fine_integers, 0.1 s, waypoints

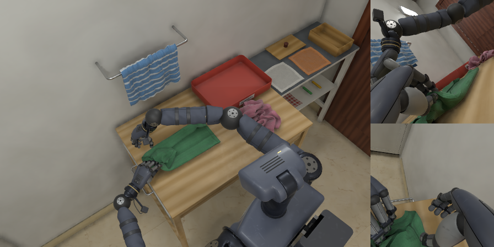R 662 94 928, -11 -8 -99, 79 59 -14, 45, tips 15 17 125, 21 77 126, 4 77 125, -13 77 122, -28 79 110. L 558 112 867, 14 -82 -55, -10 54 -83, 0, tips 16 -49 121, 21 -61 126, 3 -54 124, -12 -51 121, -27 -53 109. Base. Camera -59 385 2099, 47 -35 -81, -68 -73 -8
66200,9382,92763,-13736,-27485,1929,4521,1534,1673,12454,2125,7716,12566,384,7671,12537,-1276,7724,12158,-2801,7936,10951,55778,11242,86654,-2449,26914,-14416,0,1591,-4880,12076,2108,-6123,12648,263,-5411,12396,-1249,-5122,12140,-2740,-5318,10886,0,0,0

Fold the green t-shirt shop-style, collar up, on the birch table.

66218,9451,92311,-13645,-27523,1927,4513,1456,1717,12455,2122,7733,12566,389,7587,12530,-1299,7640,12161,-2797,7956,10949,55749,11274,86661,-2454,26907,-14418,0,2072,-7862,10122,1976,-3419,11385,430,-4430,11898,-1250,-5115,12141,-2732,-5314,10887,1,0,-6
